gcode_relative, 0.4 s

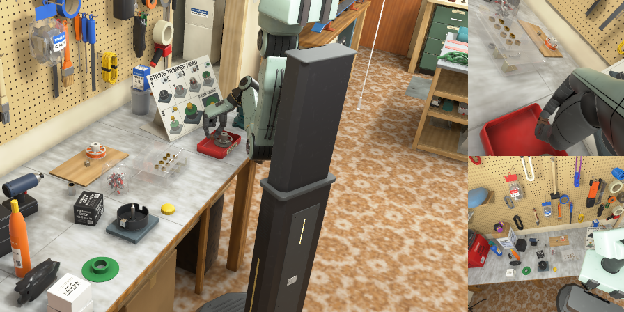R 438 -35 77, 3 7 -100, 49 87 8, 2, tips 20 40 148, 22 68 150, 8 54 76, -13 52 67. Base. Camera -1136 1157 1128, 66 -56 -50, -60 -80 10

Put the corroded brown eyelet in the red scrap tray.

G91 G1 X2.4 Y-0.3 Z-36.6 A0.0 B0.0 C0.0 S0.0
